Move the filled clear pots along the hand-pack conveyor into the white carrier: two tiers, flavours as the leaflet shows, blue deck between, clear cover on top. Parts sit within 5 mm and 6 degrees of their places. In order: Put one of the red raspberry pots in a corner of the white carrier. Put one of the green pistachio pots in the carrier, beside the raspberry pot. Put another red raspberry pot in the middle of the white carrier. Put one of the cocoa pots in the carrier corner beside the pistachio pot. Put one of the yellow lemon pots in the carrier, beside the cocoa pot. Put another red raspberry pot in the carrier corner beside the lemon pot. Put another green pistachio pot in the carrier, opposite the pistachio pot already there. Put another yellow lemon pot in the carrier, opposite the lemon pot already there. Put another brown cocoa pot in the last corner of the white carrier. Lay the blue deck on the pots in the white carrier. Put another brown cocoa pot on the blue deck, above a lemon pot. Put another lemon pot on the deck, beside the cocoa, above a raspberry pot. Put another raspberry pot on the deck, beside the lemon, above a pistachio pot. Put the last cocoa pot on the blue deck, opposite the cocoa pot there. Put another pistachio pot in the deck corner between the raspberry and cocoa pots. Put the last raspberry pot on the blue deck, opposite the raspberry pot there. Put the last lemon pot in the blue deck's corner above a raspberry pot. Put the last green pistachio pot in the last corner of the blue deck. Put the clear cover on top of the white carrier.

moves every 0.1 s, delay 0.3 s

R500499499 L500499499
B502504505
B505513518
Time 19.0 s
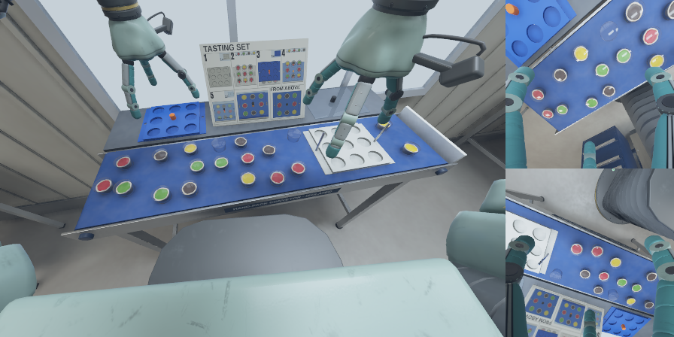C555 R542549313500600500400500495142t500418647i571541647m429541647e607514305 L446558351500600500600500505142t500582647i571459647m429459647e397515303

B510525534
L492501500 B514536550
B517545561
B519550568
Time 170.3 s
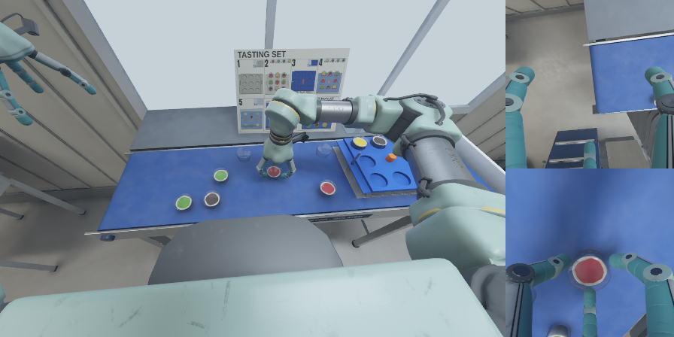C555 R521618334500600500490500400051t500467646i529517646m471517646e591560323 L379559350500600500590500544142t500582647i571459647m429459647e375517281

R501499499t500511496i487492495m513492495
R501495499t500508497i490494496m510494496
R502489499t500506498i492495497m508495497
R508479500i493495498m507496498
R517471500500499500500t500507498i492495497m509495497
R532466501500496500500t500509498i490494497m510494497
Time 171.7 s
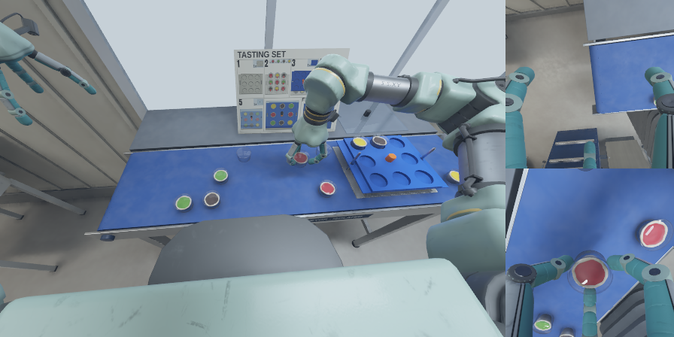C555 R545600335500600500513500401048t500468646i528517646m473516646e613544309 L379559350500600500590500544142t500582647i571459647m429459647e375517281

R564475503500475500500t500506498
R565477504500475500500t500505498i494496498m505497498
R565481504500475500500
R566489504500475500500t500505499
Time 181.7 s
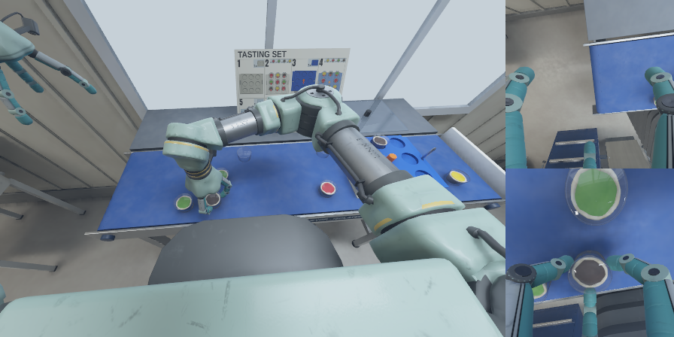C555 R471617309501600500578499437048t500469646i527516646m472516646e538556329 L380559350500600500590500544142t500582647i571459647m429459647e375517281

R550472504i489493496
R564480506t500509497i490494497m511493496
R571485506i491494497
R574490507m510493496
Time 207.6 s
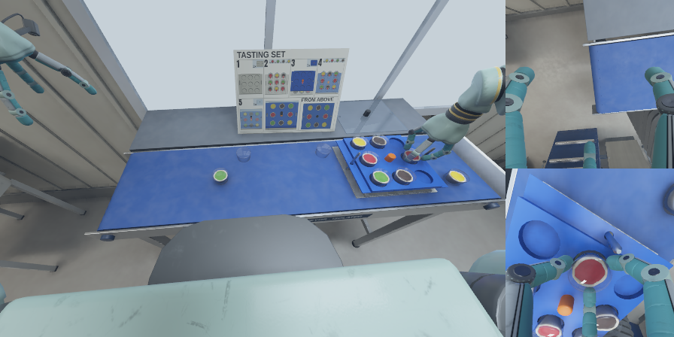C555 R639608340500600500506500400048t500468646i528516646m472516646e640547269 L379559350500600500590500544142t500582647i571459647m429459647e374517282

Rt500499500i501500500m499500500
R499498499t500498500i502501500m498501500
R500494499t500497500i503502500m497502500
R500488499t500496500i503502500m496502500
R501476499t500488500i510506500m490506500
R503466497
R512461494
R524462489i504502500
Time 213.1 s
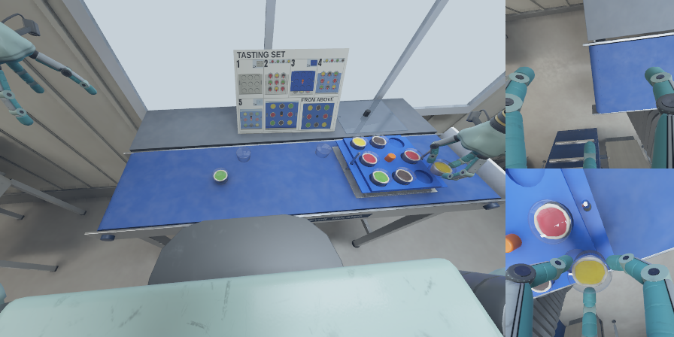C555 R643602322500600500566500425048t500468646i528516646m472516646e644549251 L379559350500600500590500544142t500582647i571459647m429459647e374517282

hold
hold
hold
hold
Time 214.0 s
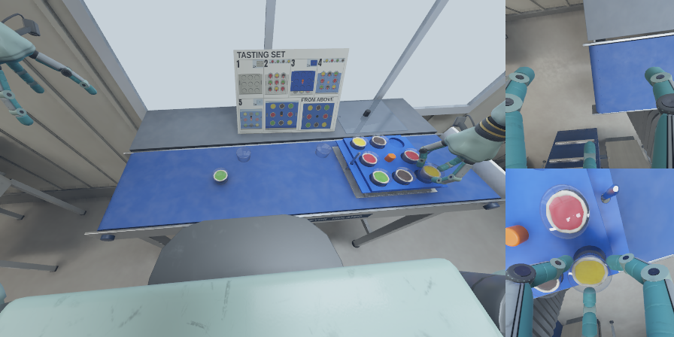C555 R640605321500600500567500426048t500468646i528516646m472516646e644549251 L379559350500600500590500544142t500582647i571459647m429459647e374517282

R499506499
R499505499
R499504499
hold
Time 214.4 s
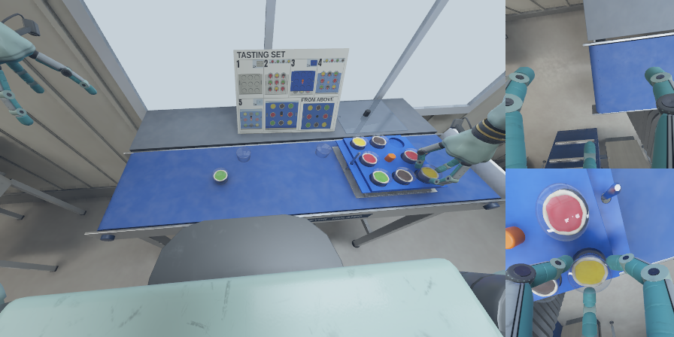C555 R640607321500600500567500426048t500468646i528516646m472516646e644549251 L379559350500600500590500544142t500582647i571459647m429459647e374517282

hold
hold
R500499499t500508498i491494497m509493497
Rt500503499i497498499m503497499
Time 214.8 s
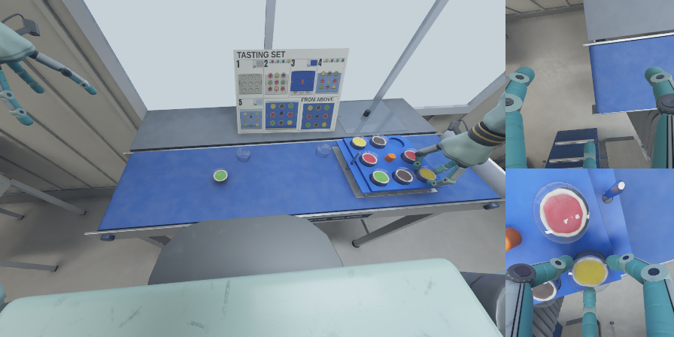C555 R640609322500600500567500426049t500467646i528516646m471516646e644550251 L379559350500600500590500544142t500582647i571459647m429459647e374517282

R500498499t500499500i501500500m499500500
Rt500498500i502501500m498501500
R500493499t500497500i503502500m497502500
R499486499t500496500i503502500m497502500
R496474499t500489500i510506500m491506500
R489464499t500489500m491505500
R473461500i508505500
R455463501
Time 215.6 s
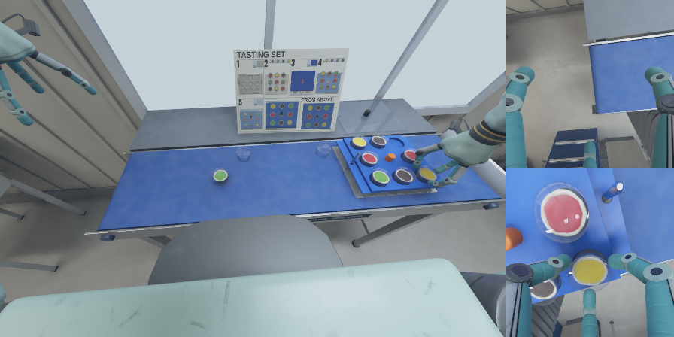C555 R640606321500600500567500426057t500463646i531518646m468518646e644549251 L379559350500600500590500544142t500582647i571459647m429459647e374517282

R439472501
R430482501
R426491501
R424498501m499501501
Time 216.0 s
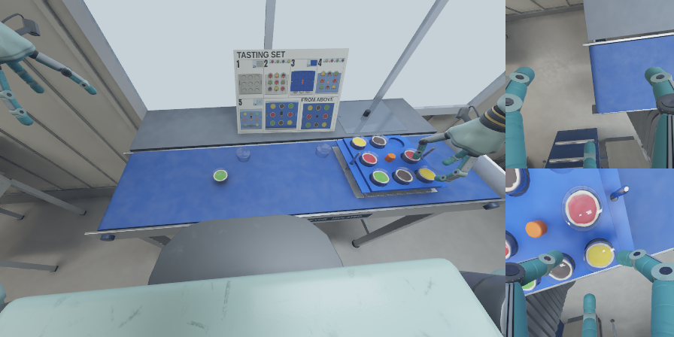C555 R631595322500600500567501426076t500454646i540523646m460523646e644548254 L379559350500600500590500544142t500582647i571459647m429459647e374517282

R423502501
R423505501e483493547
R423507500e479493551
R423508501
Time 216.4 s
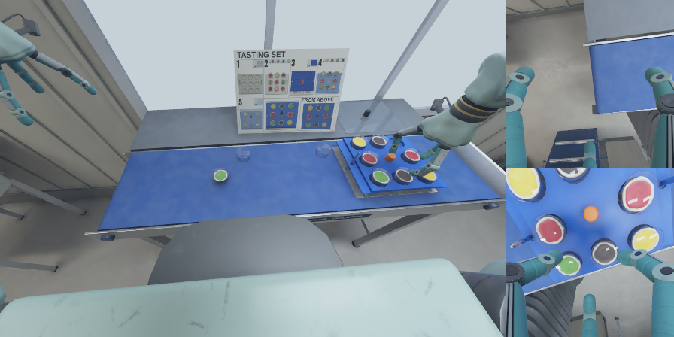C555 R609593324501600500567500426077t500453646i540523646m459523646e642546265 L379559350500600500590500544142t500582647i571459647m429459647e374517282

R423508501
R423509501
R424509501
R424509501
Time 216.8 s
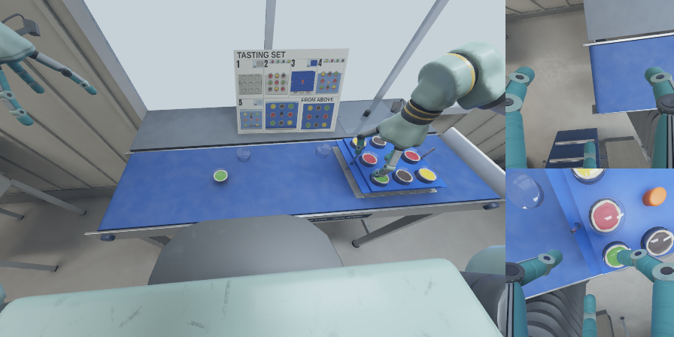C555 R584595325501600500567500426078t500453646i540523646m459524647e635544281 L379559350500600500590500544142t500582647i571459647m429459647e374517282

R424509500
R424508500500500500500
R424508500
R424508501
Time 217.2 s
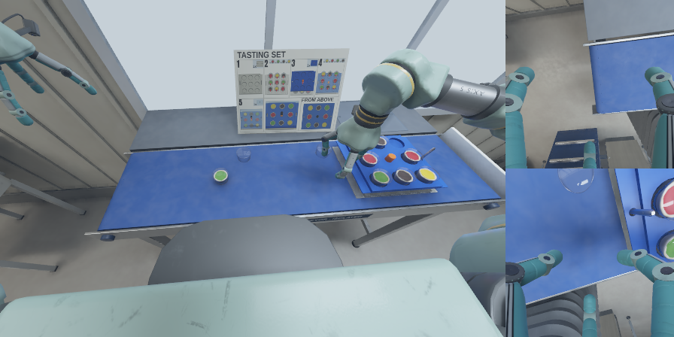C555 R557599327500600500567500426078t500453646i540523646m459524647e622546300 L379559350500600500590500544142t500582647i571459647m429459647e374517281

R424509501
R424509501
R424509500
R424509500
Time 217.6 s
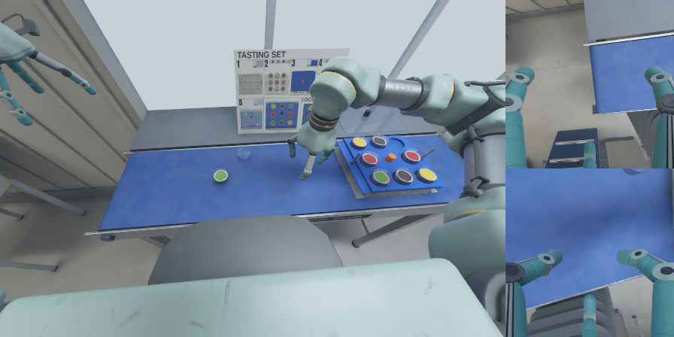C555 R536601328501600500567499426078t500453646i540523646m459524647e602548317 L379559350500600500590500544142t500582647i571459647m429459647e375517281

R424509500
R425509501
R425509501
R427509501
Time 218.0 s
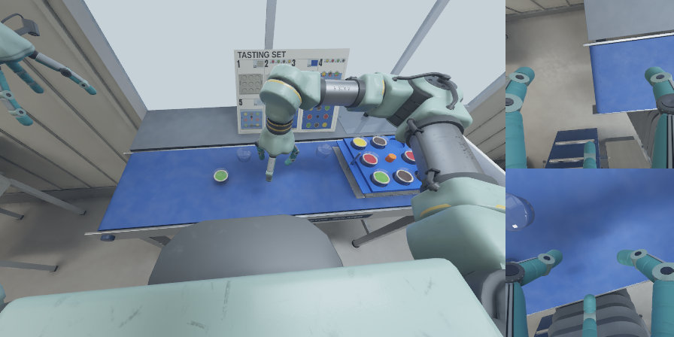C555 R512604329501600499567499426078t500453646i540523646m459524647e578550328 L379559350500600500590500544142t500582647i571459647m429459647e375517281

R434510500
R445512500e445511498
R462513499e462513497
R478513499e477514497
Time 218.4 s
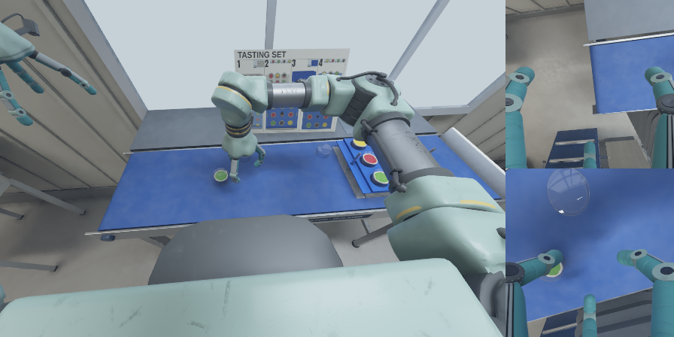C555 R486608330501600499567499426078t500453646i540523646m459524647e556552331 L379559350500600500590500544142t500582647i571459647m429459647e375517281

R490509499
hold
hold
hold
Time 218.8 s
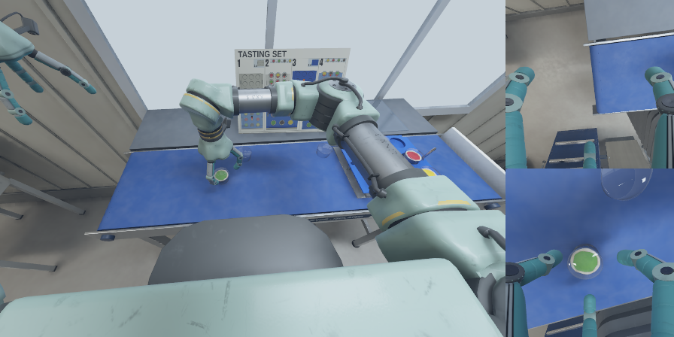C555 R476612331501600499567499426078t500453646i540523646m459524647e546555330 L380559350500600500590500544142t500582647i571459647m429459647e375517281

hold
hold
hold
R502498500
R503498500
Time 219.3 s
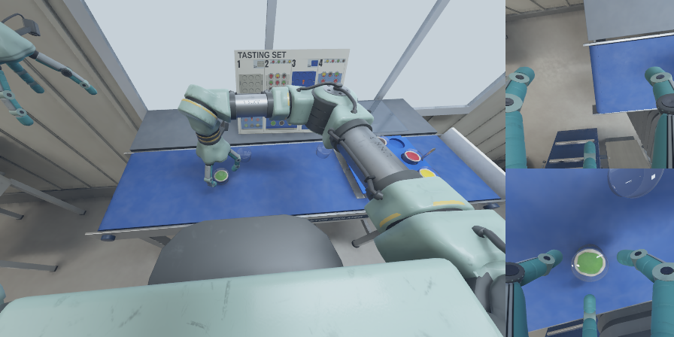C555 R475613331501600500567499426078t500453646i540523646m459524647e545556330 L379559350500600500590500544142t500582647i571459647m429459647e375517281

hold
hold
hold
R502506499t500504501i496498501m504498500
R502512499t500512501i490494501m511494500
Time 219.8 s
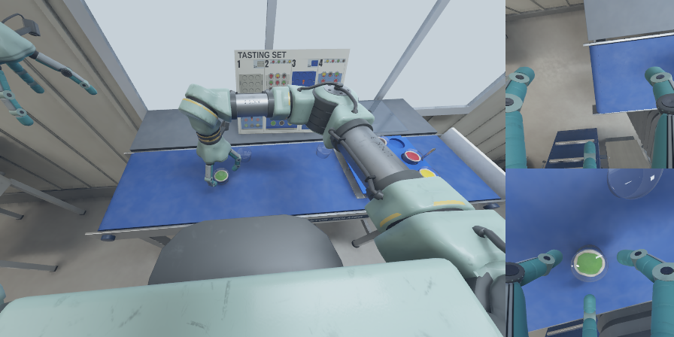C555 R476613331501600500567499426078t500453646i540523646m459524647e546556330 L379559350500600500590500544142t500582647i571459647m429459647e375517281

R502517498t500512500i490494500
R501516499t500511500i490494500m510494500
Rt500508498i491495498m509494498
R501505499t500516495i480488493m520488492
Rt500518494i478487491m522487491
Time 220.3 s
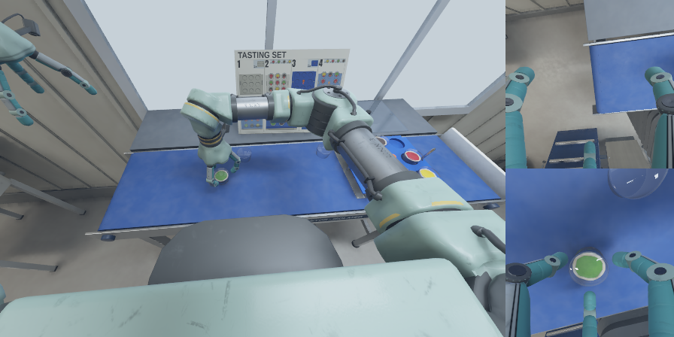C555 R476617331501600500567499426058t500464647i532518647m468519647e546559330 L379559350500600500590500544142t500582647i571459647m429459647e375517281

Rt500514496i482490493m519490493
Rt500512496i484491494m516491494
R501499499t500510497i486493495m514493495
R501495499t500509497i488494496m512493496
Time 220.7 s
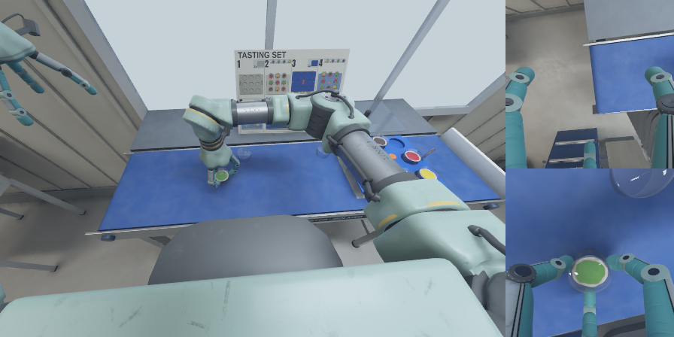C555 R476619331501600500567500426048t500469646i528516646m472516646e546560330 L379559350500600500590500544142t500582647i571459647m429459647e375517281

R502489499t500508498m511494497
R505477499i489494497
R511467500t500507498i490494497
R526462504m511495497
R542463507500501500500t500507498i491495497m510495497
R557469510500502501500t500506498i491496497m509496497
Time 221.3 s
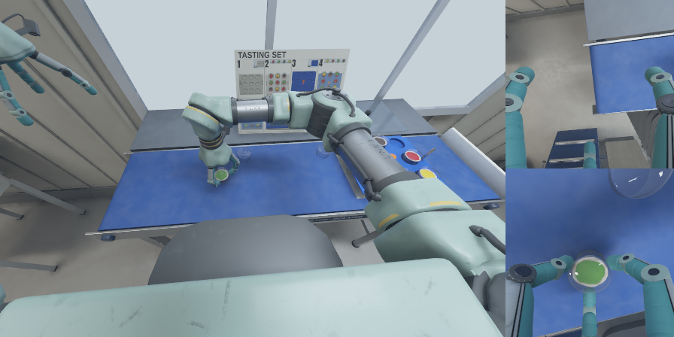C555 R476615331501600500567499426049t500469646i528516646m471516646e547556330 L379559350500600500590500544142t500582647i571459647m429459647e375517281

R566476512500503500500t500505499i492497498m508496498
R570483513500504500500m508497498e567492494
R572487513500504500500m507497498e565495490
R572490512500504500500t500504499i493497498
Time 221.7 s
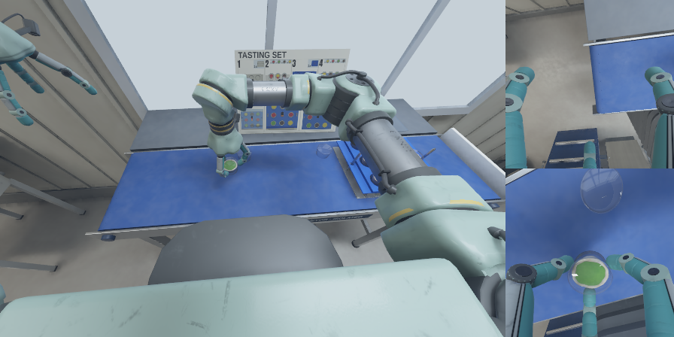C555 R489605333500600500566500425048t500469646i528516646m472516646e562549331 L380559350500600500590500544142t500582647i571459647m429459647e375517281

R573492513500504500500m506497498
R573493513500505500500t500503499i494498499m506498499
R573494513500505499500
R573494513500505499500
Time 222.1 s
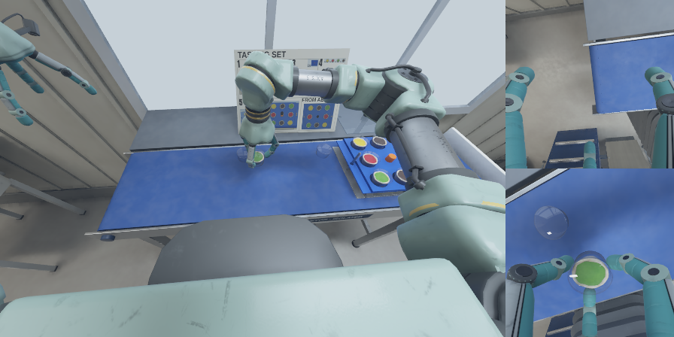C555 R511601337500600500563500422048t500469646i528516646m471516646e583547326 L379559350500600500590500544142t500582647i571459647m429459647e375517281

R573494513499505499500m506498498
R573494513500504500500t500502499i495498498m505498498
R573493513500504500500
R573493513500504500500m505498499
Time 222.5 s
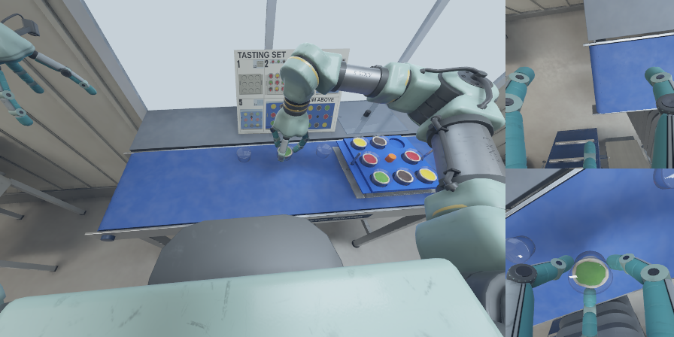C555 R534599341500600500559500419049t500469646i528516647m471517647e603545317 L379559350500600500590500544142t500582647i571459647m429459647e375517281

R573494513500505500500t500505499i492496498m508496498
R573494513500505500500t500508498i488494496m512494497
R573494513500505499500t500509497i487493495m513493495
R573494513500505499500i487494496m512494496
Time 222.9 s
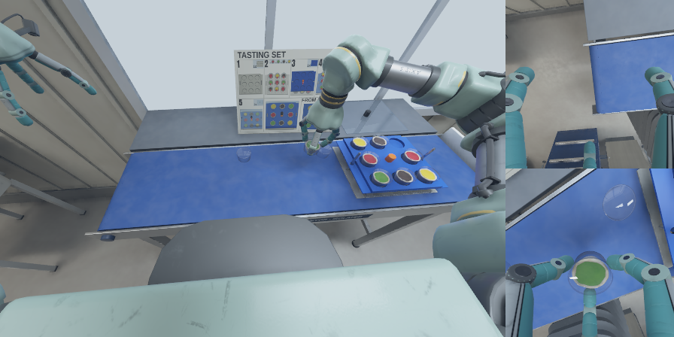C555 R557597345500600500555500417049t500469646i528516646m471517646e617543305 L379559350500600500590500544142t500582647i571459647m429459647e374517281

R573493513500505499500t500507498i489495497m511495497
R573494513500505500500t500506498i490496497m510496497
R573493513501504500500
R572494513501504500500t500505498m509496497
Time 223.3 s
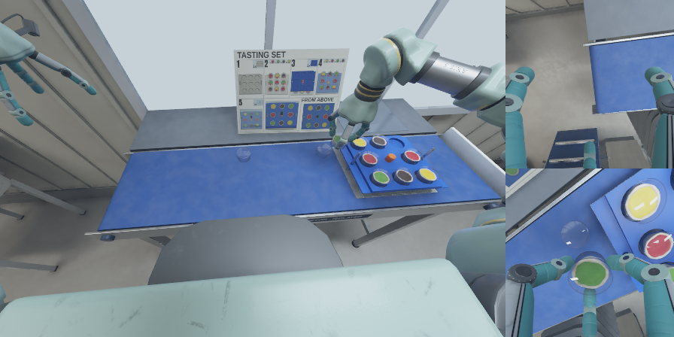C555 R583596350500600500550500413048t500470646i528516646m472516646e626542295 L379559350500600500590500544142t500582647i571459647m429459647e374517281

R572494513501504499500
R572496513500505499500t500505499
R572498513500504499500t500507498i488494496m512495496
R571504512500504499500t500508498i487494496m513494496
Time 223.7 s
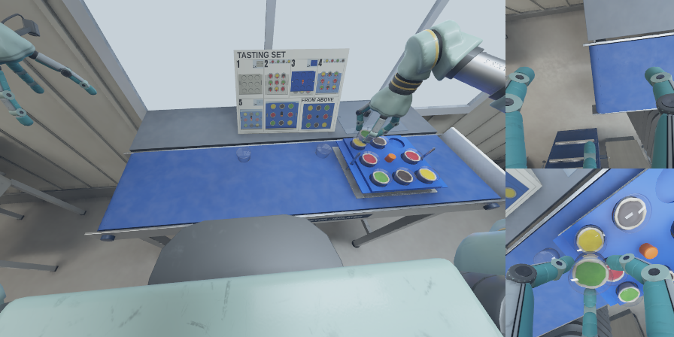C555 R603594353499600500546500411048t500469646i528516646m471517646e631541288 L379559350500600500590500544142t500582647i571459647m429459647e374517281

R567509511
R555519509t500507498
R541525506i488495496m511495497
R524526503t500506498i489495496
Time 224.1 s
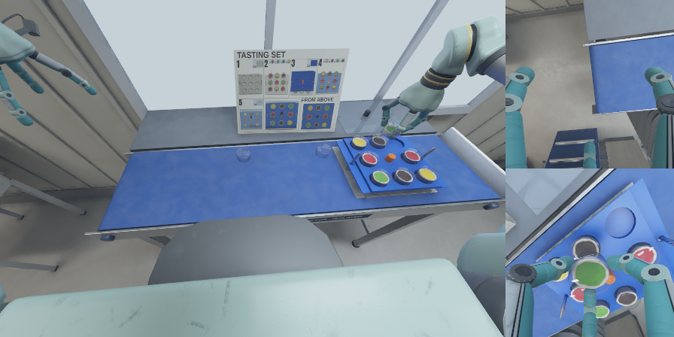C555 R625594357499600500542500409048t500470646i528516646m472517646e631541287 L379559350500600500590500544142t500582647i571459647m429459647e374517281

R512521501m510496497
R504512500i490495497
hold
hold
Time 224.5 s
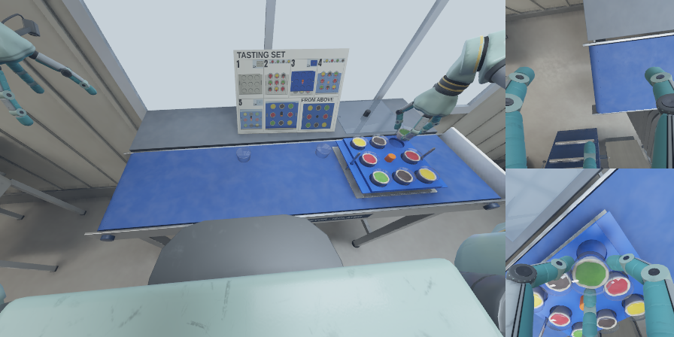C555 R638602359500600499541500409048t500470646i528516646m471517646e630544289 L379559350500600500590500544142t500582647i571459647m429459647e374517281

hold
hold
hold
hold
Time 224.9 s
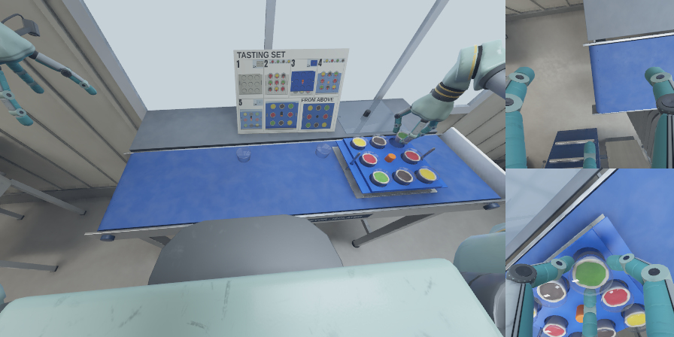C555 R639605359500600500541500409048t500470646i528516646m472517646e631545289 L379559350500600500590500544142t500582647i571459647m429459647e374517281

R498499498
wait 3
R499498499i489495497m511496497
hold
hold
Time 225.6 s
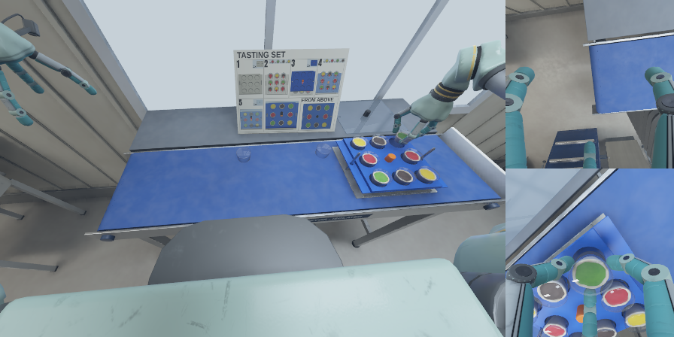C555 R639605359500600500541500409048t500470646i528516646m472517646e631545289 L379559350500600500590500544142t500582647i571459647m429459647e374517281

R499499499
R499501500
R498504500
R498506500
R499506500
R499506499
R500506499
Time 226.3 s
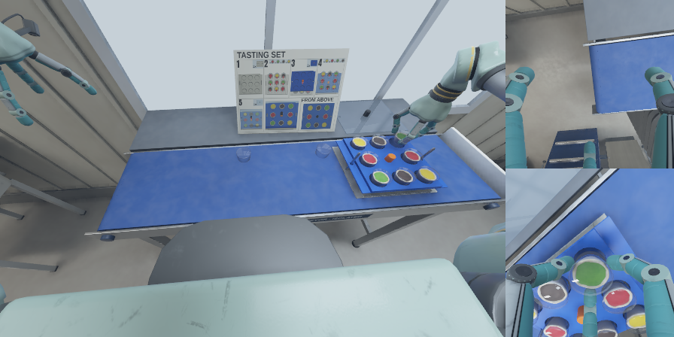C555 R638606360500600500541500409048t500470646i528516646m472517646e630546289 L379559350500600500590500544142t500582647i571459647m429459647e374517281

R499505499
R500503499t500505499i488496496
hold
hold
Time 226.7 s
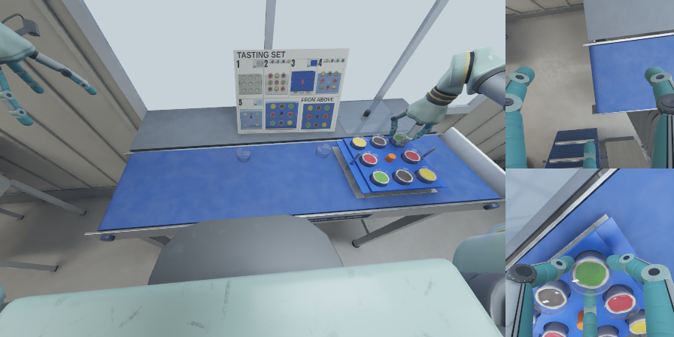C555 R638608360500600500541500409048t500470646i528516646m472517646e630547289 L379559350500600500590500544142t500582647i571459647m429459647e374517281

hold
Rt500504499i492497498m507497498
R499498498t500501500i497499500m503499500
Rt500499500i501500500m499500500
R499497498500501501500t500498500i502501500m498501500
R500494499t500497500i503502500m497502500
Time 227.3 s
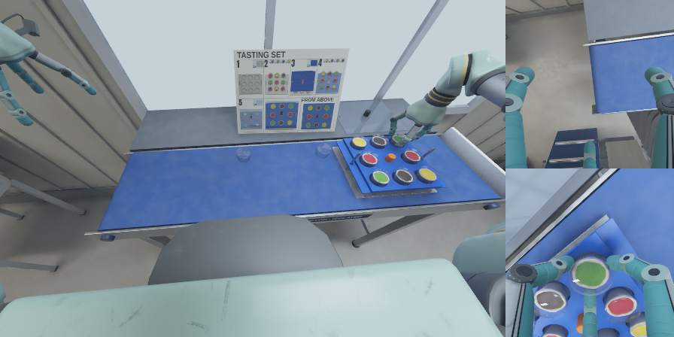C555 R638609360500600500541500409048t500469646i528517646m471517646e630547289 L379559350500600500590500544142t500582647i571459647m429459647e374517281

R499489498t500496500i503502500m497502500
R494481493t500487500i510506500m490506500
R487475485t500487500m491505500
R477472474i508504500
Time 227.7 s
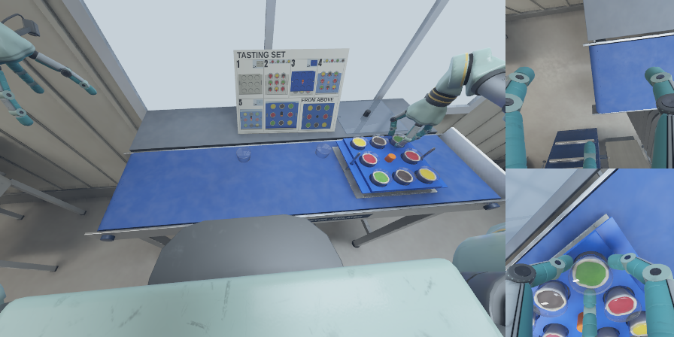C555 R638608360500600500541500409054t500467646i530518646m469518647e630547289 L379559350500600500590500544142t500582647i571459647m429459647e374517281

R469473463
R461476455
R458478451
R456480449
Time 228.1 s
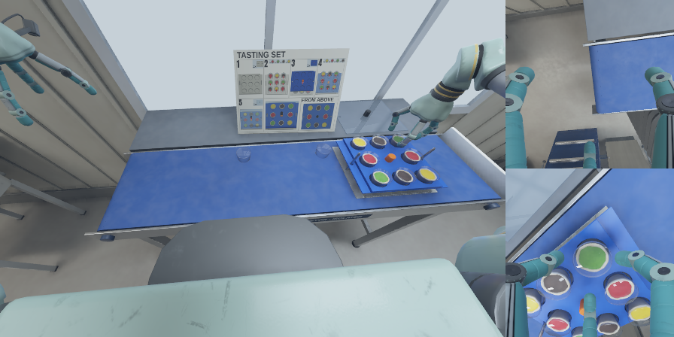C555 R634601355500600500541500409076t500454646i539523646m460523647e634544283 L379559350500600500590500544142t500582647i571459647m429459647e374517281

R457482450
R461485455
R467487462
R475490472
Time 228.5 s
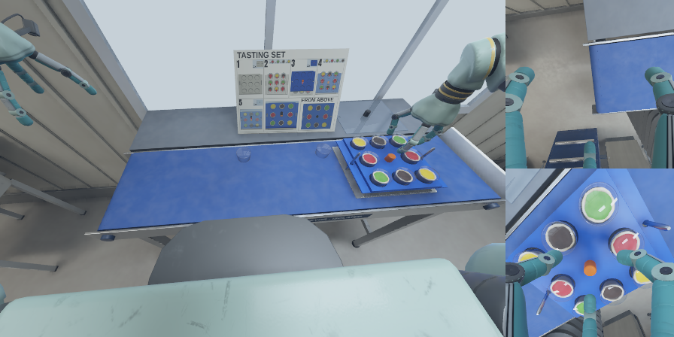C555 R620595341500600501541501409077t500453646i540523646m460523647e639544272 L379559350500600500590500544142t500582647i571459647m429459647e374517282

R483493480
R490496488
hold
hold
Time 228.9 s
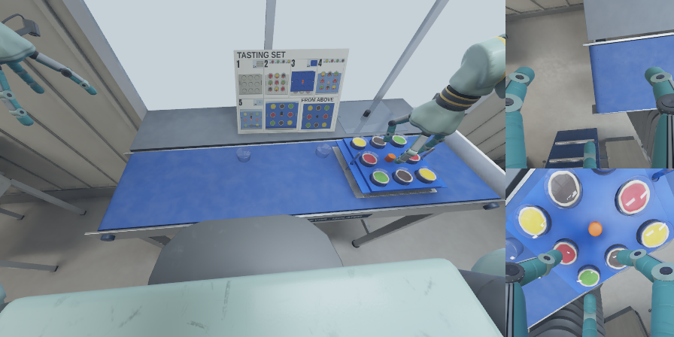C555 R610591330500600500541500409077t500453646i540523646m460523647e641544267 L379559350500600500590500544142t500582647i571459647m429459647e374517282

R500498498500500500500
hold
hold
B500499500
B499495503
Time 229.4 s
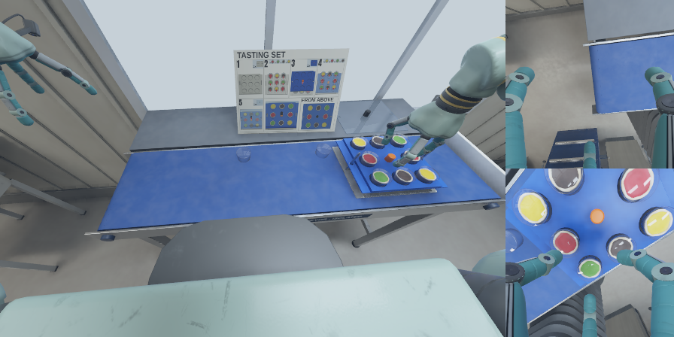C555 R608590328500600500541500409077t500453646i540523646m460523647e641544267 L379559350500600500590500544142t500582647i571459647m429459647e374517282

B497488508
B494480514
B492471519
B490463525
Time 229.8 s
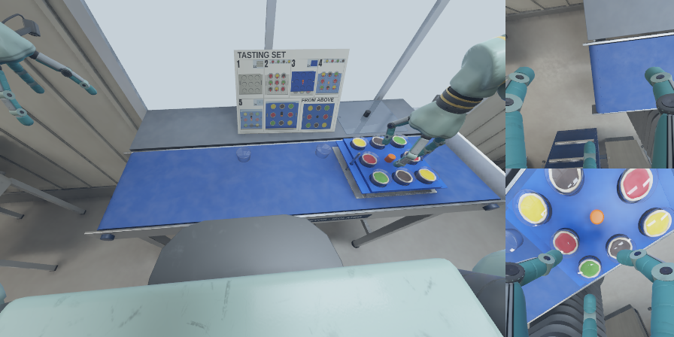C555 R609590328500600500541500409077t500453646i540523646m460523647e642544266 L379559350500600500590500544142t500582647i571459647m429459647e376517281

B489456530
B487449534
B486443538
B485439541
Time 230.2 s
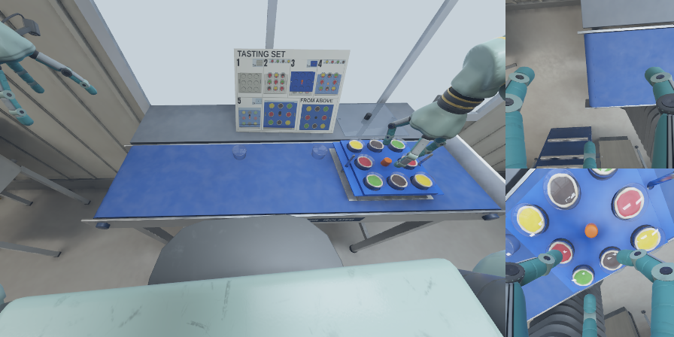C555 R609590328500600500541500409077t500453646i540523646m460523647e642544266 L380559350500600500590500544142t500582647i571459647m429459647e375517282

B485436544
B484433545
B484432546
B484432546
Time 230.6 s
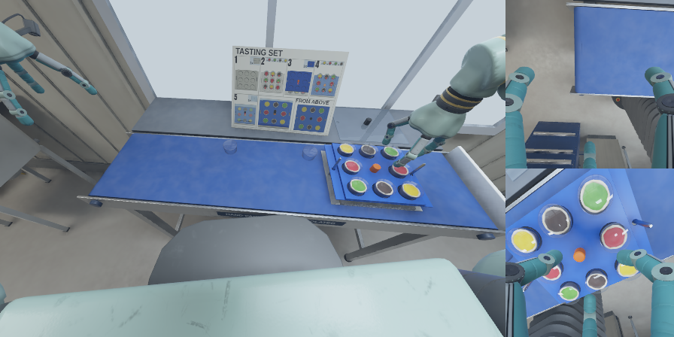C555 R609590328500600500541500409077t500453646i540523646m460523647e641544267 L379559350500600500590500544142t500582647i571459647m429459647e375517282

B484433546
B484435544
B485438541
B486443538
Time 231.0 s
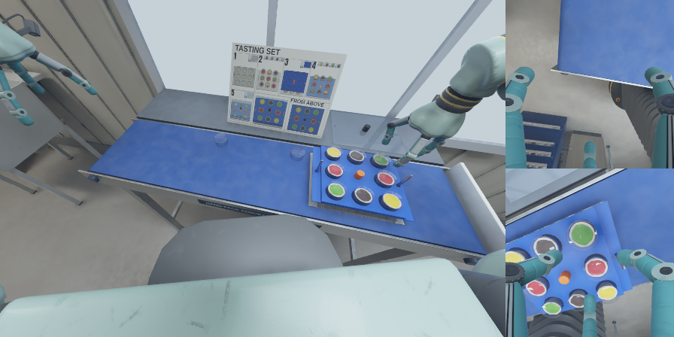C555 R608590328500600500541500409077t500453646i540523646m460523647e641544267 L379559350500600500590500544142t500582647i571459647m429459647e374517282

B487449535
B489455531
B490462526
B492469521
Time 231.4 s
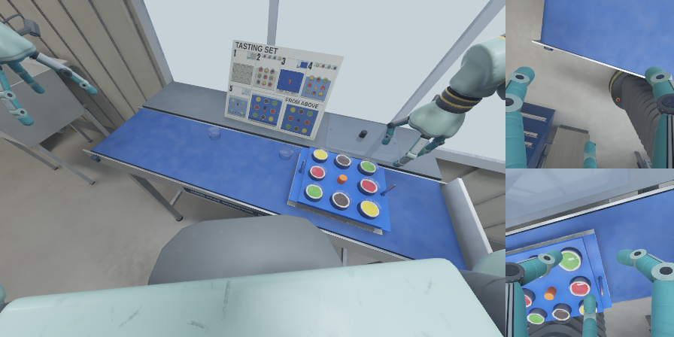C555 R608591328499600500541500409077t500453646i540523646m460523647e640544267 L379558351499600500590500544142t500582647i571459647m429459647e373517282

B494478515
R498498499 B496486509
hold
hold
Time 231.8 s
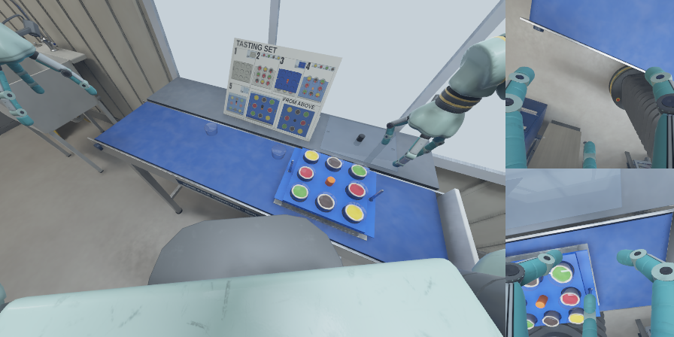C555 R608591328500600500541500409077t500453646i540523646m460523647e640544267 L378559350500600500590500544142t500582647i571459647m429459647e373517282

hold
hold
hold
R502499499t500501500i499500500m501499500
